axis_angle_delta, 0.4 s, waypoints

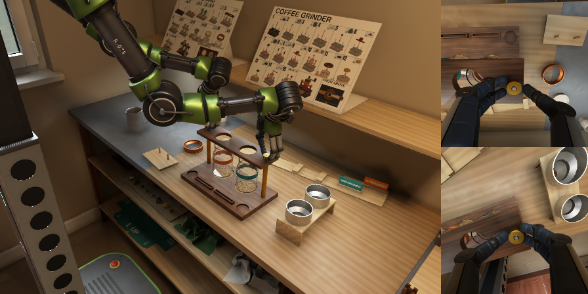R 513 -457 1021, 0 0 -100, -25 -97 0, 20, tips 0 -18 143, 12 18 146, -12 21 146. L 510 -168 1022, 0 0 -100, 11 99 0, 24, tips 0 21 144, 12 -21 147, -12 -20 147. Base. Camera -247 -1043 1623, 58 62 -52, 73 -68 0

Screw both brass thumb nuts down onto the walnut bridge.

right position: -0.1 0.1 0.1; rotation: 0.10 0.05 0.99 3.6; gripper: 2.0; thumb: 0.0 0.0 0.1; index: 0.0 0.0 0.0; middle: 0.0 -0.1 0.0
left position: -0.1 0.2 0.1; rotation: 0.06 0.07 1.00 4.3; gripper: 2.4; thumb: 0.0 -0.1 0.1; index: 0.0 0.0 0.0; middle: 0.0 0.0 0.0
base: 0.0 0.0 0.0
